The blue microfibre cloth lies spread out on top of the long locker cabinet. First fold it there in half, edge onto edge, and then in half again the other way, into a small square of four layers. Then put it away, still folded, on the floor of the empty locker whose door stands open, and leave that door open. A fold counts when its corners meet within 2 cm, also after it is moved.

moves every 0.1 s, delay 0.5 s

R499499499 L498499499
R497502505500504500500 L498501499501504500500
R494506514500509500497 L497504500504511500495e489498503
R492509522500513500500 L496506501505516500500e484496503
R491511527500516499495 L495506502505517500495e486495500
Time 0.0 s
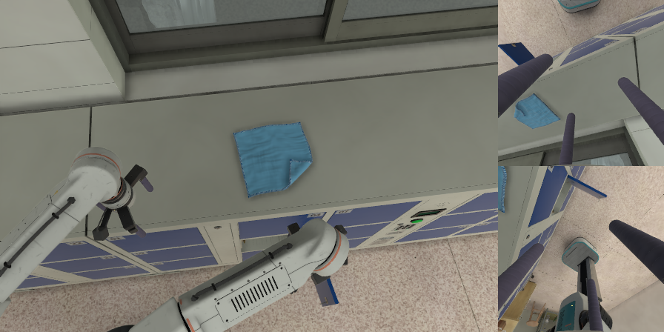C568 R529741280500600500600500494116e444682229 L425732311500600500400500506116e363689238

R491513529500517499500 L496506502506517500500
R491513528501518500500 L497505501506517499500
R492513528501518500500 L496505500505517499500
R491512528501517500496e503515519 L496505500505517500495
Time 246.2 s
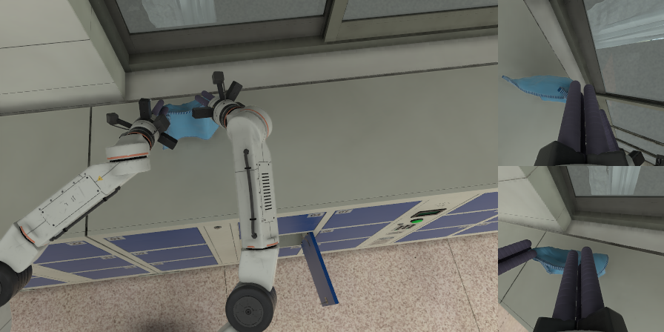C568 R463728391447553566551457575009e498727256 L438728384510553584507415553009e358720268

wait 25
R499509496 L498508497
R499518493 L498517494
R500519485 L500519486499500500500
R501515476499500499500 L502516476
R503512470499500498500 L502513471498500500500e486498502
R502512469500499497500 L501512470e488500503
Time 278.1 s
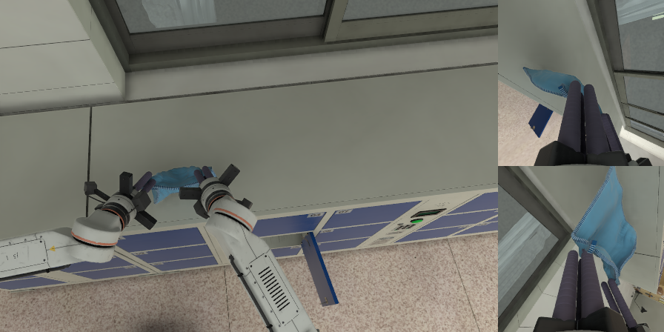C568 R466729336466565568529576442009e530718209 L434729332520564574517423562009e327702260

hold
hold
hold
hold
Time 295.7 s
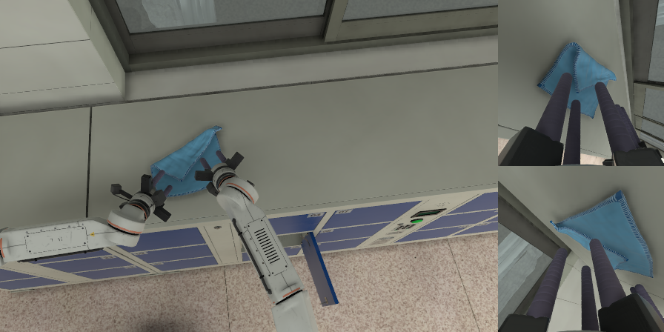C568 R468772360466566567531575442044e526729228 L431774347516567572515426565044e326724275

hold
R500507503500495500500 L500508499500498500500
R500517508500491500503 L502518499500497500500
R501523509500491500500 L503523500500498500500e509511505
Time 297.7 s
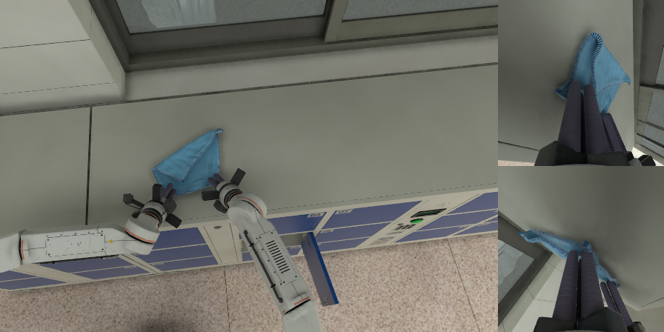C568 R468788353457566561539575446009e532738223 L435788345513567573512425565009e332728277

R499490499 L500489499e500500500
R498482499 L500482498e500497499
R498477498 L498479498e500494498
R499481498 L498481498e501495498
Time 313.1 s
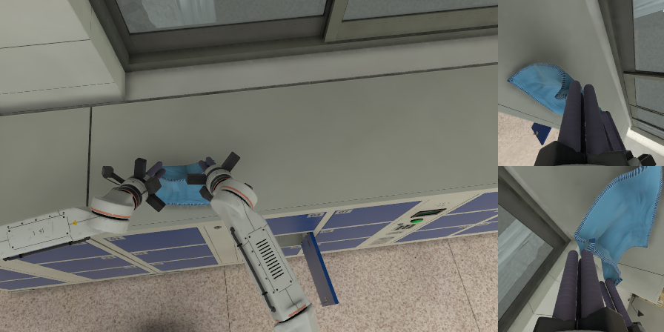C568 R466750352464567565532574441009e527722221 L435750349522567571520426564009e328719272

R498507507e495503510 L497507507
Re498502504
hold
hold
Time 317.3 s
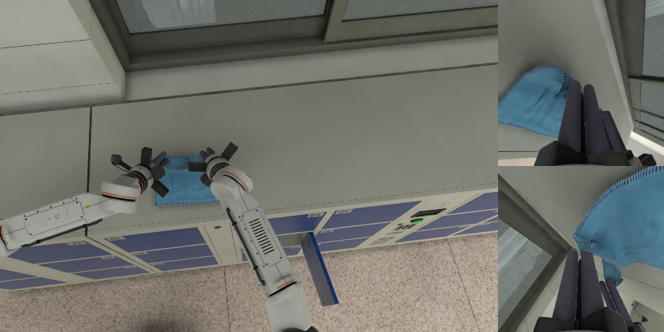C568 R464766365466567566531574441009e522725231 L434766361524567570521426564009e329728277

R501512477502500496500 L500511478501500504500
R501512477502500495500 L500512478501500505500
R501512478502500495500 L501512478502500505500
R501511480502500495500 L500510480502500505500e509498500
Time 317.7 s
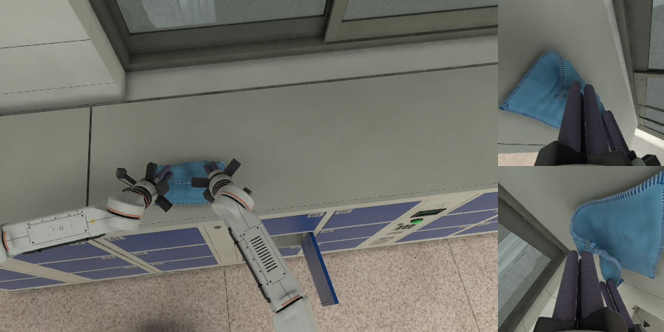C568 R467772356469567568531574441009e527726224 L436772353524567571525425562009e327729277

R501509483502500495500 L499509484501500505500
R500505490 L499505491
R499501496500500499500
R498499499
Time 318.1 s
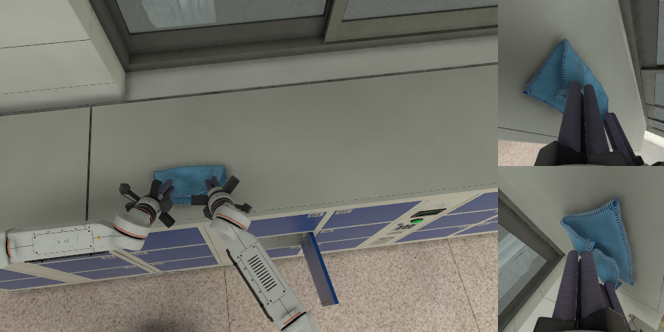C568 R468778346473567570536574443009e532728216 L436778344520566572530426560009e328727276

hold
hold
hold
R500498498 L500498498
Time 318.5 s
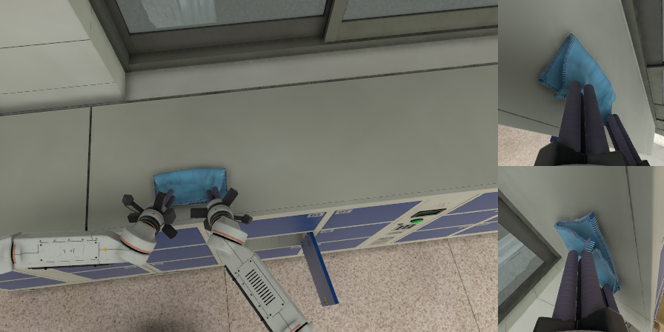C568 R468781341477566571540573445009e534730212 L437781338516566573534427559009e330726275

R501498498 L500498498
hold
hold
hold
hold
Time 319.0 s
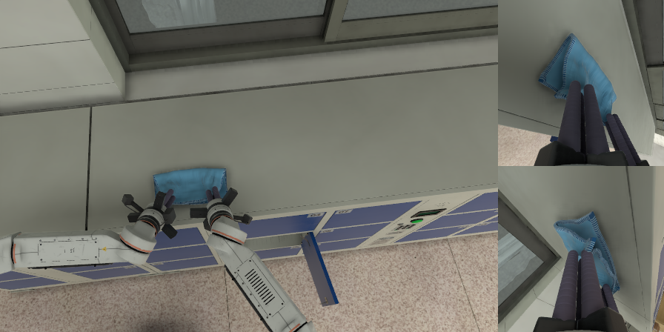C568 R468781341477566571540573445009e534730212 L437781338516566573534427559009e330726275

hold
L499499498
hold
hold
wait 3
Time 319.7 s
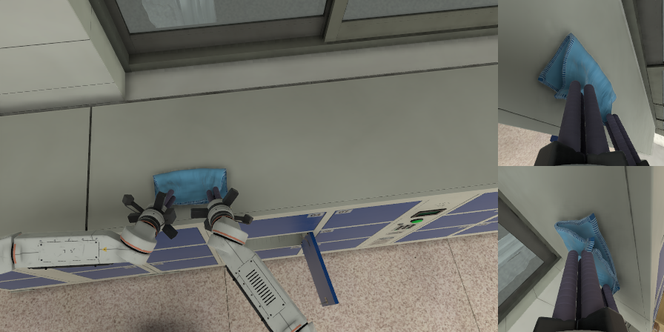C568 R469781340477566571540573445009e535731211 L437781338516566573534427559009e330725275

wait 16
R498502497502498496500 L498502500502501504500
R497505496503496492500 L498506500503503508500
R498506497503496492500 L499507499502505509500
R498506498502496493500e500504504 L499506499502505508500
R498505499502495494500e500504504 L499504499501504506500
R499502499502496495511e499501503 L499502499501504505511
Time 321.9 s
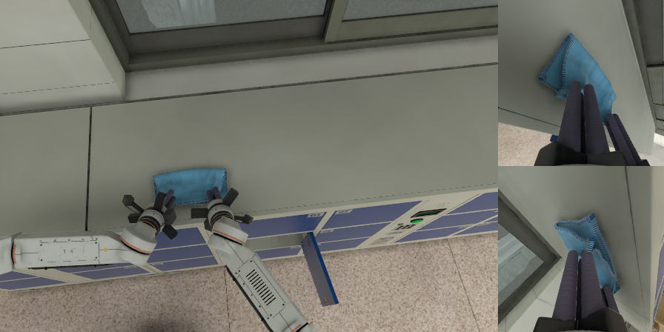C568 R469781340477566571541573445009e535731211 L437781338516566573534427559009e330725275

R499499500501498497500 L498499500
R500497501500499499521 L497498501500501500522
R501496502 L497496503
R501496503500500500512 L496496503500500500512
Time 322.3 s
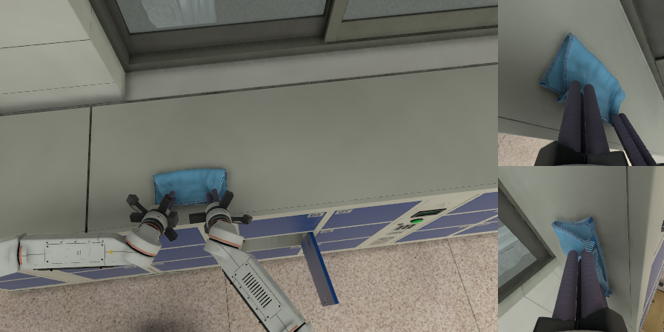C568 R468784340480566573552570451009e535731212 L437785338512565575548430553009e333725275

R502495504 L496495503e499504502
R502495503500500500510 L496496503500500500510
R501495503 L496496503
R500496502 L496496502
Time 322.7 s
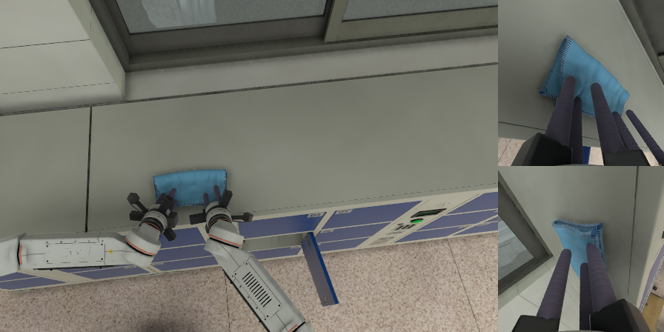C568 R469784340480566573557568454031e535731212 L436784339513565575551431551031e333725275

R500496502 L497495502
R500494501 L498494501
R500490500 L498491499
R500487499 L498487498500499499500
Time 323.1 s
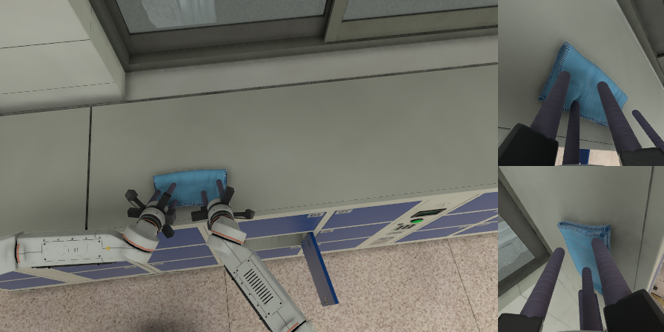C568 R470783342480566573556568454052e534731213 L435783341513565575551431552052e331726276

R502486499498502505500 L496486498498498494500
R504487499495504511500 L493487499496496489500e484504501
R506488499494505513500 L491488499496495486500e481507502
R506488499494505513500 L491489499496496486500
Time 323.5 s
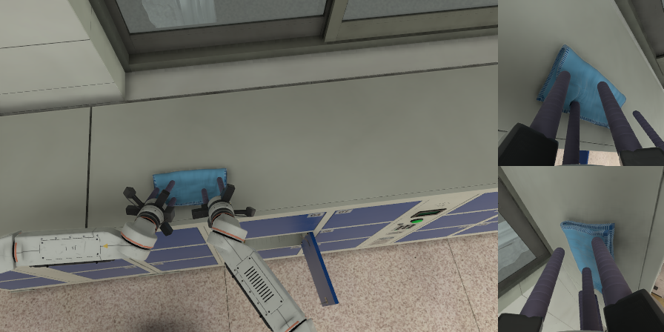C568 R470781343480566573556568454052e534730213 L434781342513566575551431552052e331725275

R506487499495504513500 L492488498496496487500
R505488499495504511500 L493488498496496488500
R503493499497502506500 L496493498497498493500
hold
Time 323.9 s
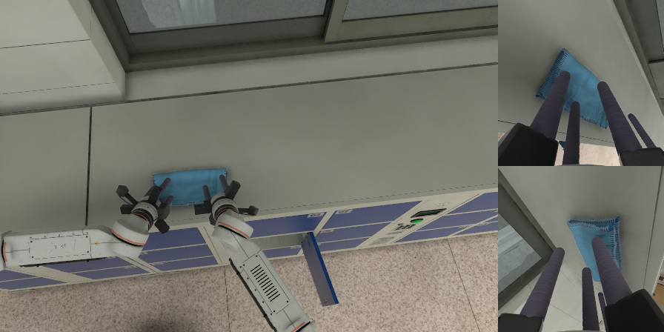C568 R472775343476567570547572448052e534729212 L433775341517567573541428556052e327724275

R499500499500500500500
hold
L499498499
R498498499
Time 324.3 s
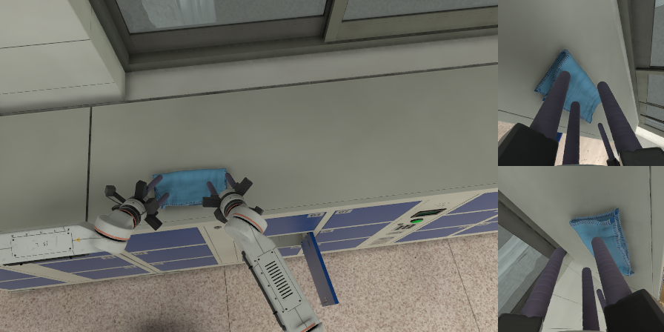C568 R475771343468567567530574440052e535731211 L430771341525567570523426563052e318725274

hold
L498499500
hold
hold
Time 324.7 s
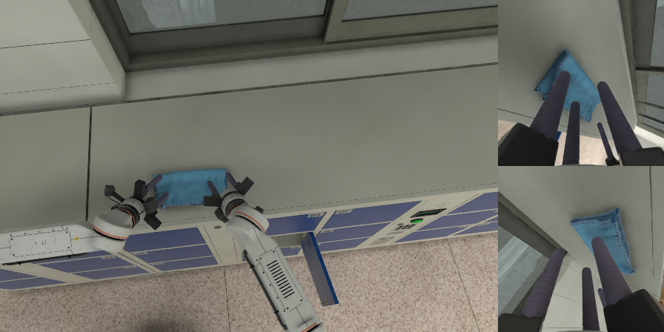C568 R475771344468567567530574440052e535731211 L430771341525567569523426563052e318725274

hold
L501505491502499505497
L503512483504497510493e522493500
L505516478505497514500e530491499
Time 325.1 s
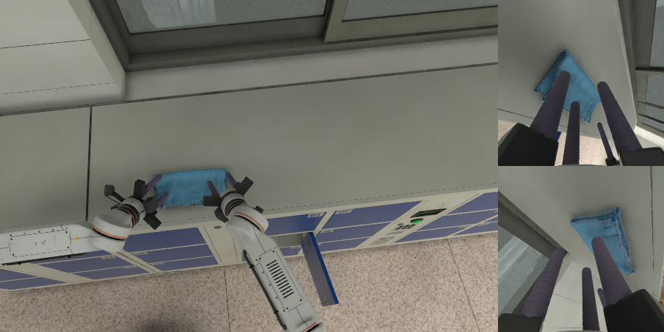C568 R475771344468567567530574440052e535731211 L430771341525567569523426563052e318725274

L504518479505497514500e532491498
L500521487504498510500
L495522496
L489514500500499501500
L486505501
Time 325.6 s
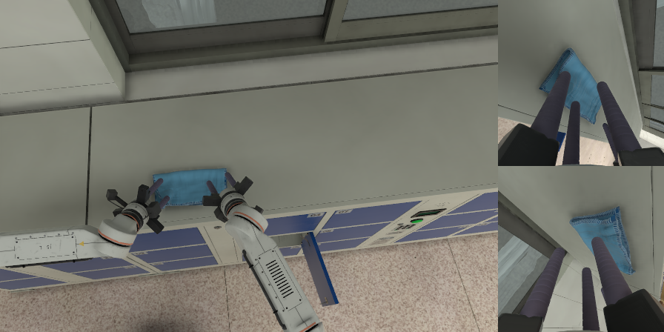C568 R475771344468567567530574440052e535731211 L430774338519567572528426561045e322723274

L487500499e489504501
L487498499e488504501
L486497500e488502500
L487496500e489501500
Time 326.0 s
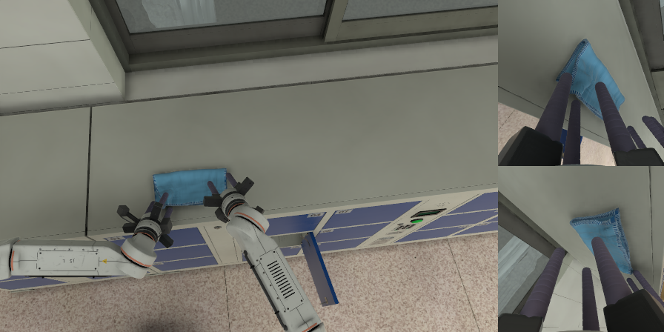C568 R475771343468567567530574440052e535731211 L431783333507565576537428558045e330721273

L487494499
L489491497500500500497
L494488491500500499497
L503485487499500497490
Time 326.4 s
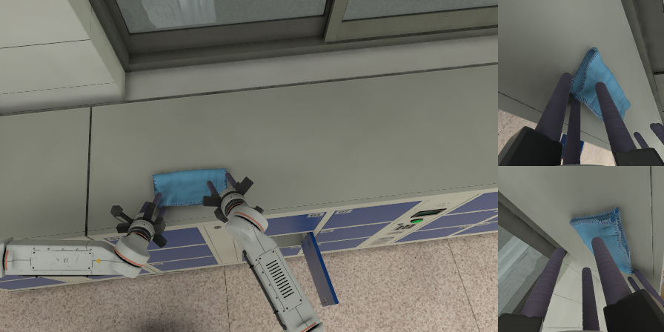C568 R475771344468567567530574440052e535731211 L425784333507565576537428559045e326721273

L516484489497500492500e503500500
L528486494496500487495e506508505
L529489498496500486500
L523491499496500488500
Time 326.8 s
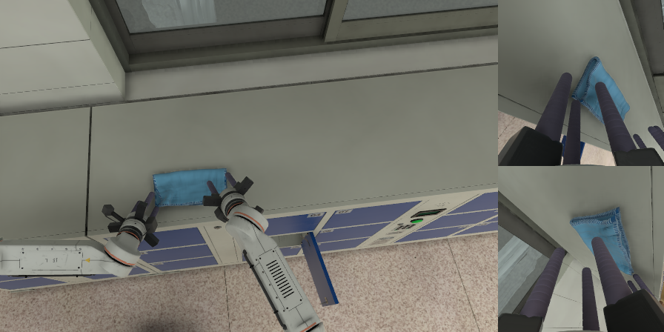C568 R475771344468567567530574440052e535731211 L420782333507565576537428559045e320720272

L512494498498500493500
hold
hold
L499499499
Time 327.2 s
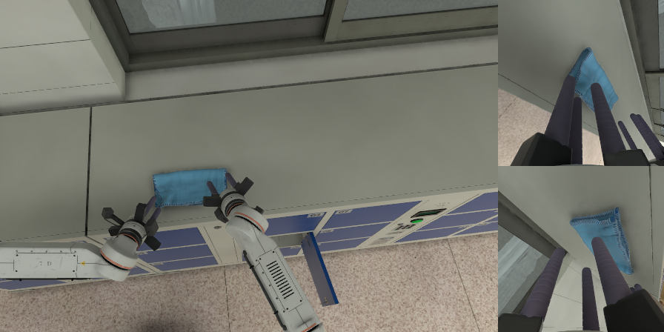C568 R475771343468567567530574440052e535731211 L427776329515566573528426561030e321719272

L499500501500501501506
L497502508502500505500
L494504515504500511514e514503503
L493506519505500514500
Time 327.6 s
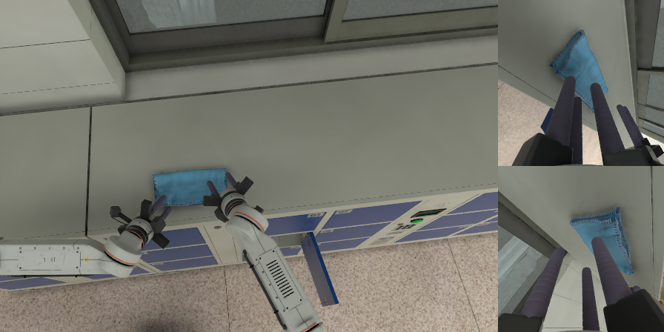C568 R475771344468567567530574440052e535731211 L434774329522567571520426564030e323720272

L492509520504500514500
L492510512503500509500
L492512503502500504500
L492510499
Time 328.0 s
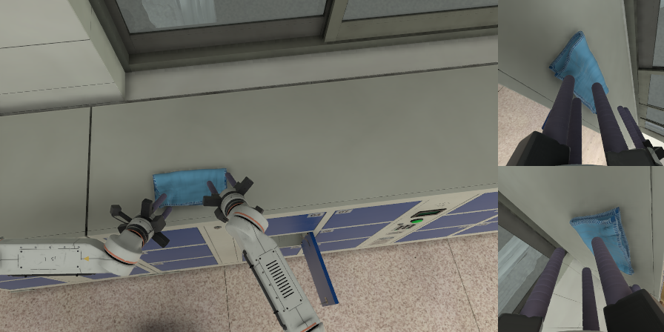C568 R475771344468567567530574440052e535731211 L433775331520567572522426563036e324720273

L491506499e495507503
L491503498e493507503
L491499498
L495491496499500498500
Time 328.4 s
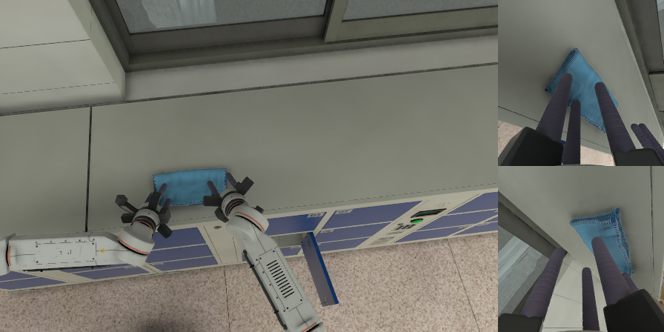C568 R475771344468567567530574440052e535731211 L431779339507565575536428559044e330721273

L501484491499500496491
L512484485497500491500
L521486480496500487486e500502501
L521488481496500487500e500504502
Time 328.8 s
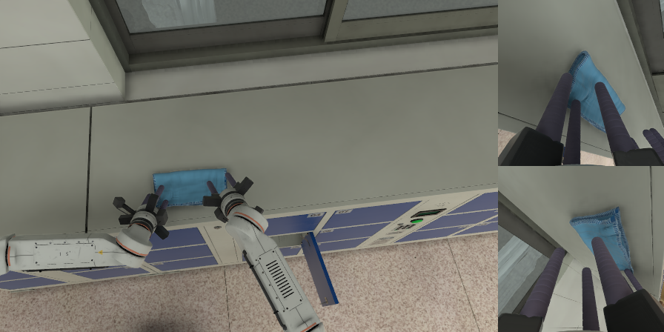C568 R475771344468567567530574440052e535731211 L427782338507565576537428558044e327722274

L516492485496500489500e500504502
L508495491498500493500
hold
hold
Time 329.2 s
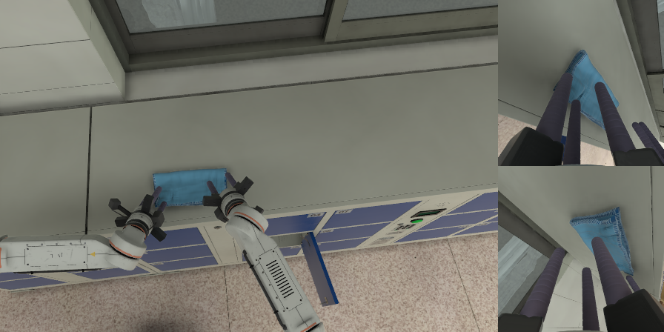C568 R475771344468567567530574440052e535731211 L429777335512566574532427560039e325720273

hold
hold
L499499499
hold
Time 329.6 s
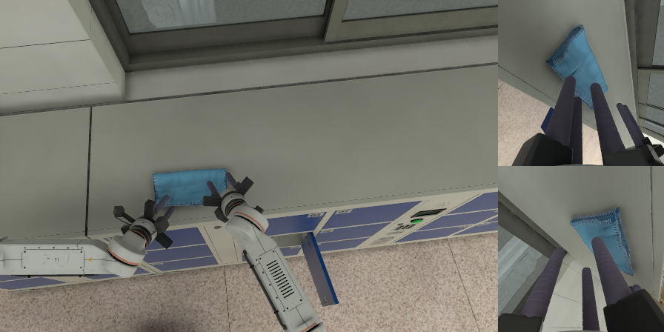C568 R475771344468567567530574440052e535731211 L436774329522567571520426564030e325721273

L499500499
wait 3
R498499500500493501500 L489497493499502501500
R498499501500486501503 L478495485497503502500
R498500501501483501500 L467492479495505503500e465498493
